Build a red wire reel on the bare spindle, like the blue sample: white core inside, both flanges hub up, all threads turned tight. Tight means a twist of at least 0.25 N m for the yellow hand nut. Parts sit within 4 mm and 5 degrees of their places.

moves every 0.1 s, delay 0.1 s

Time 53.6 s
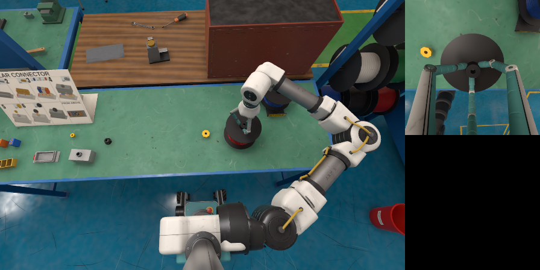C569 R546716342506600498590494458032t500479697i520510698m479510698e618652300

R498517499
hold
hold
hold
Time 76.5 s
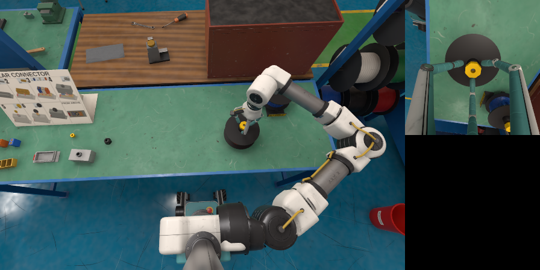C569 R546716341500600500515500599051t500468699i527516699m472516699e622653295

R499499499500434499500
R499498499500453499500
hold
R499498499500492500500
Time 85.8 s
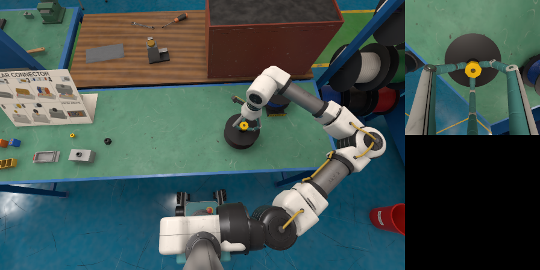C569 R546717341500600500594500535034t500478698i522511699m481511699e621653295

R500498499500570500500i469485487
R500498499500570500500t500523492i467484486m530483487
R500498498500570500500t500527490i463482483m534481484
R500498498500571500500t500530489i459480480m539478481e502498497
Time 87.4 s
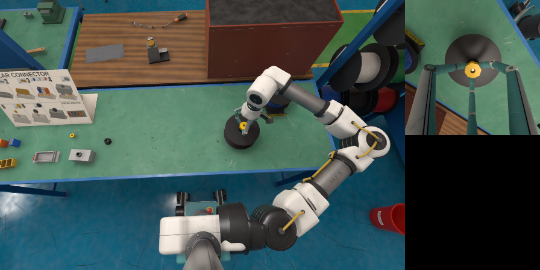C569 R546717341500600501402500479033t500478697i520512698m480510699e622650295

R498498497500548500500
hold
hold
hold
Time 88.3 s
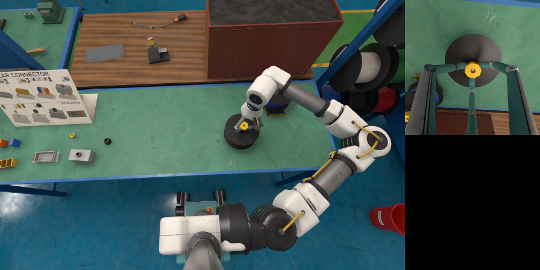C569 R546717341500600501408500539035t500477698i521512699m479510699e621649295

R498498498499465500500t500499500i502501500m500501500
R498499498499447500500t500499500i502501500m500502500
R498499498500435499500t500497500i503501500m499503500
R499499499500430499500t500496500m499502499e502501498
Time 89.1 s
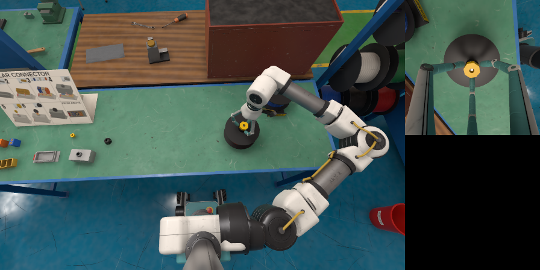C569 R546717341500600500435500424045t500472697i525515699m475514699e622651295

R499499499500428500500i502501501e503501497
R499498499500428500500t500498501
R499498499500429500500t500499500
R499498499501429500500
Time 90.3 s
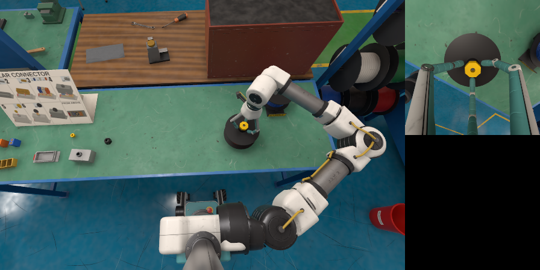C569 R546717341500600500597500523050t500469699i527516700m473516700e621653296

R499499499500429500500e503502497
R499499499500428500500
R499498499500428500500
R499498499500432500500
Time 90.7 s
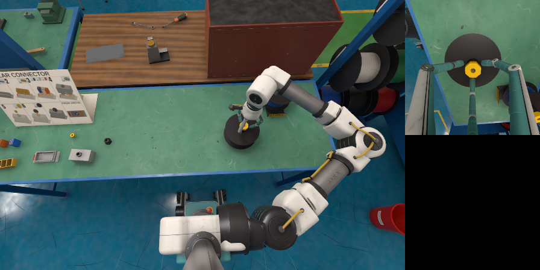C569 R546717341500600500548500588050t500469699i527516700m473516700e621653295

R499499499500452500500
R499499499500474500500
hold
hold
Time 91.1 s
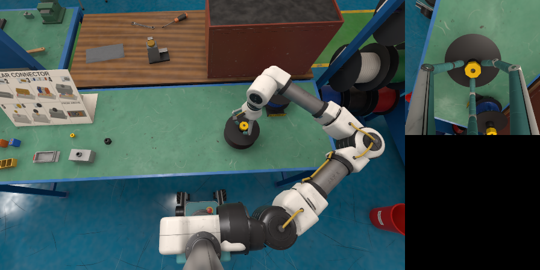C569 R546717341500600500498500600050t500469699i527516700m473516700e621654296

hold
hold
R499499499500505500500t500505500i495497500m505497500
R499499499500512500500t500511500i490494500m510494500e502496497
R499499499500531500500t500512500i490494500m510494500
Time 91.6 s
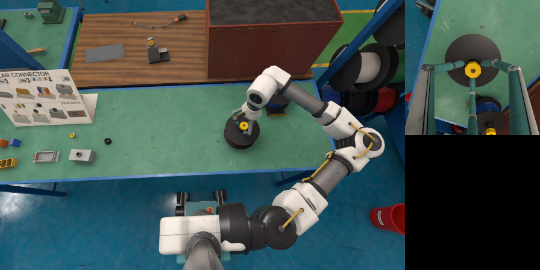C569 R546717341500600500500500600044t500472699i524514700m476514700e621654296

R499499499501550500500t500506498i490494497m510495497
R499499498501564500500t500515494i476488490m522486490
R499499498500570500500t500521491i467483486m530481486
R499498498500571500500t500522492i467484486e503499497
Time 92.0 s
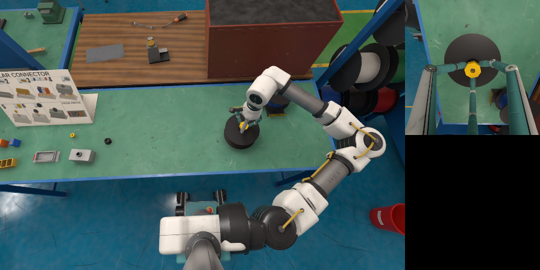C569 R546718341500600501553500585035t500477698i522511699m480513699e622653295

R499498498500572500500m528481487
R499498498500572500500t500525491i463481484m532478485
R499498498500572500500t500529489i459479480m536475481
R499498498500572500500t500532487i455477477m539473478e501498498
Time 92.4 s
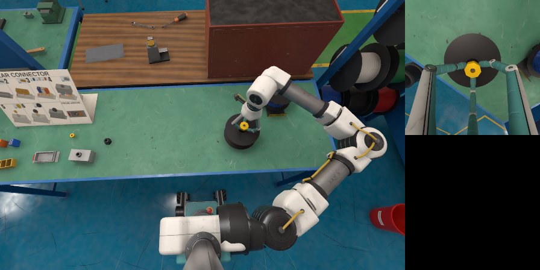C569 R546717340500600500598500517034t500478698i522511699m481513699e622653295

R499498498500572500500
R499498498500572500500m539473479
R499498498500572500500
R499497498500572500500e503498497
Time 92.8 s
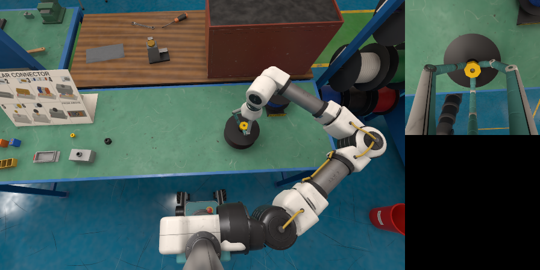C569 R546718341500600500579500438033t500477698i521511699m481512698e622653295

R499497498500572500500
R499497498500572500500
R499497498500571500500
R499497498500571500500t500533487i456479478m539473479e502496497
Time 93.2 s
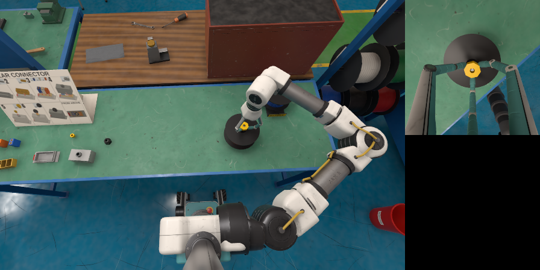C569 R546718341500600500507500400033t500477698i521511699m481512698e622652295

R499498498501572500500
R500497498501572500500
R500498498500569500500m537470479
R500498497500549500500i452484478m534467479
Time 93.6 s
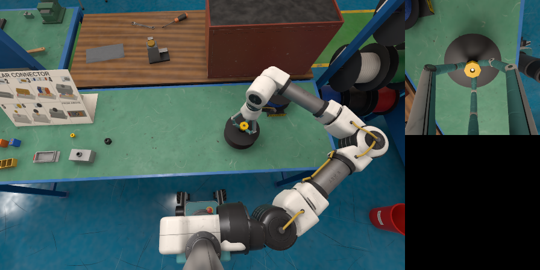C569 R546718341500600501432501427034t500477698i524507699m485516698e622651295

R500498496500527500500i450487478m530463480
R500497496500510500500i449490478m527459480
Ri448492478m527458479
Ri448493478m527456478
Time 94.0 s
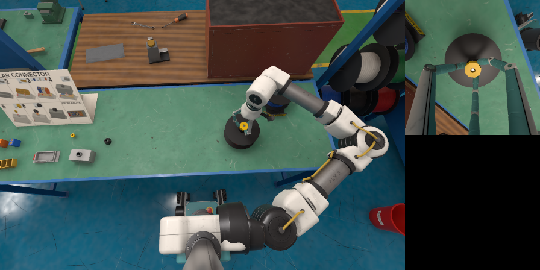C569 R546718341500600501412500452034t500477698i525504698m487518698e622651295

hold
Rt500517495i474492492m516477491
Rt500501500i500499500m501500500
R500496496t500499500i501500500m499501500
Rt500499500i501502500
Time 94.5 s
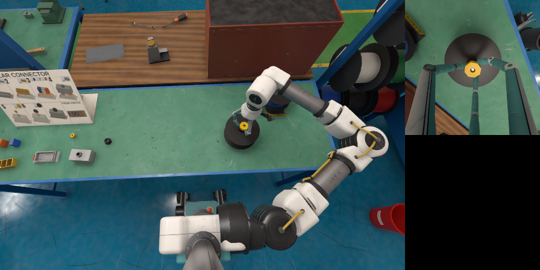C569 R546718341500600501412500452037t500475698i526504699m486519699e622651295

R499490497t500499500i502502500m499500500
R499479498t500499499m499500499
R498466497504497500500t500491500i506507500m488501500
R499459495509493499500t500484501i509512501m480502501e507485489
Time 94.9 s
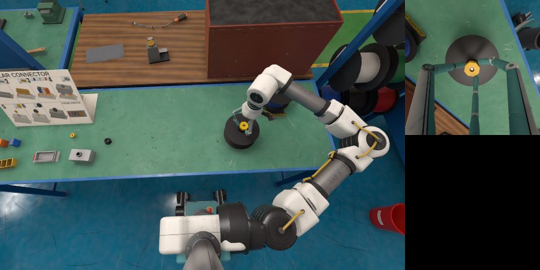C569 R546714341500600501412500453042t500473698i528506699m483520698e622651295

R499458492515488499500t500482502i512514501m480504501e511484482
R499460490517485498500t500490501i509510500m488503500
R499462489519484497500m495501500
R499464489519484496500i501502500
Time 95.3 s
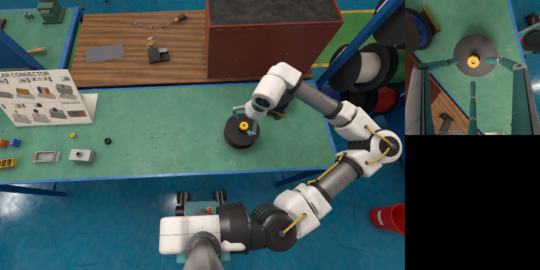C569 R546700340500599517419510442079t500454700i540522699m461524699e624645291

R499467490518485496500i500501500
R499469490517486496500
R499474492514489496500
R498481494510492496500
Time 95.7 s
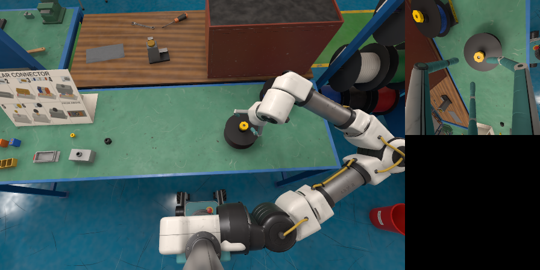C569 R546689338500593537431527433080t500454700i540523699m460524699e627642285

R498488496506496498500
R498494498503498499500
R499497499
hold
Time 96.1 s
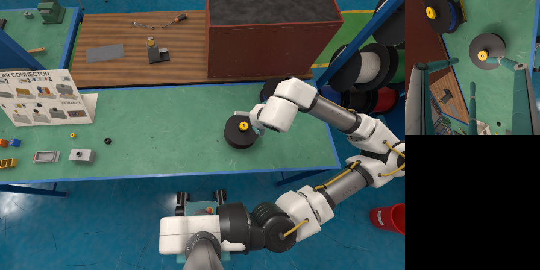C569 R546685338500590544435534432080t500454700i540523699m460524699e628641283

hold
hold
hold
hold
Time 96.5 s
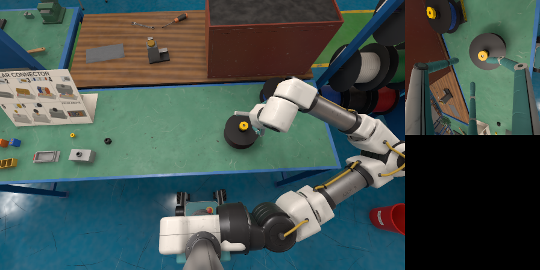C569 R546685338500590544435534432080t500454700i540523699m460524699e628641283

hold
hold
hold
hold
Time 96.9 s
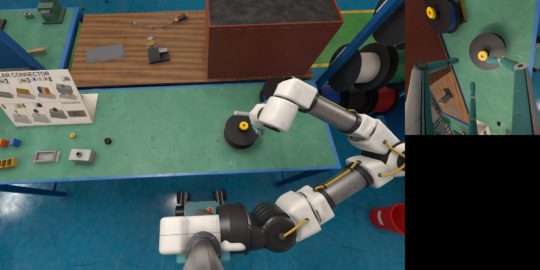C569 R546685338500590544435534432080t500454700i540523699m460524699e628641283

done
